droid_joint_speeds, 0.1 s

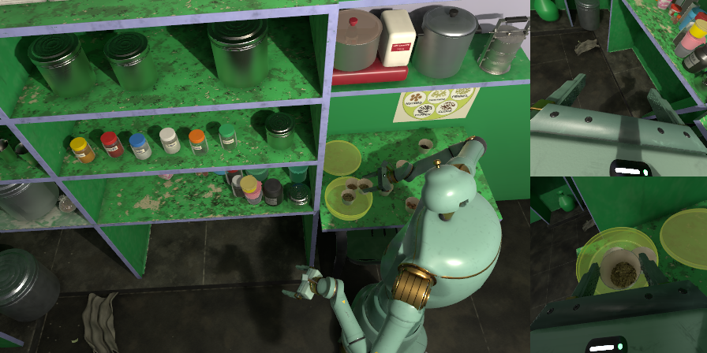R joints -35 69 -9 122 -10 -16 -108, 352 -330 141, 77 32 -55, 38 -92 -1, 69. L joints -5 42 -23 126 15 -67 -113, 435 273 173, 82 0 -57, 0 -100 0, 110. Torso joints 509. Base. Camera 146 817 1800, 32 -48 -82, -87 -49 -6

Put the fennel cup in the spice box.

[0.00, 0.00, 0.00, 0.00, 0.00, 0.00, 0.00, 0.42, 0.00, 0.00, 0.00, 0.00, 0.00, 0.00, 0.00, 0.00, 0.000, 0.000, 0.000, 0.00]
